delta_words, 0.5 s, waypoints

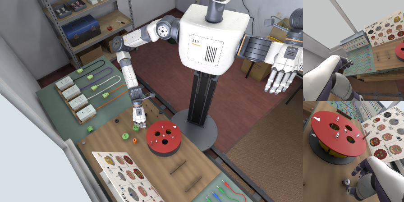R -128 1129 635, 0 100 0, 16 0 -99, 17, tips 15 24 125, 15 69 126, 6 44 74, -10 40 66, -21 39 59. L 422 609 522, 0 100 0, 46 0 89, 96, tips 15 12 123, 21 -106 124, 4 -106 125, -13 -107 122, -28 -104 102. Base. Camera 1177, -5 81 58, 100 7 0

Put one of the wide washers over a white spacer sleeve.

R right 1 down 19 tipaway 0 close 9t500507500i500493500m500500499r500500500l500500500 L right 0 B500500500
